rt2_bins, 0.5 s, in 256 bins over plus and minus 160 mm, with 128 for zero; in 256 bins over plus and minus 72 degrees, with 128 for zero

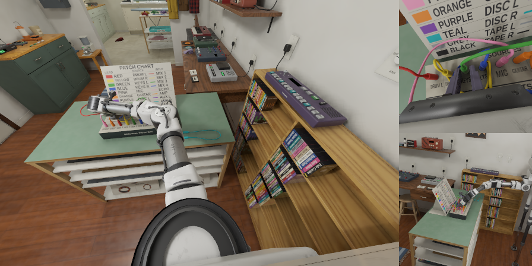R 917 374 833, 64 0 -77, 1 -100 0, 21. Base. Camera 248 -10 1358, 66 -8 -75, -12 -99 0

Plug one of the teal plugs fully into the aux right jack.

0 88 126 184 128 129 127 186 128 128 128
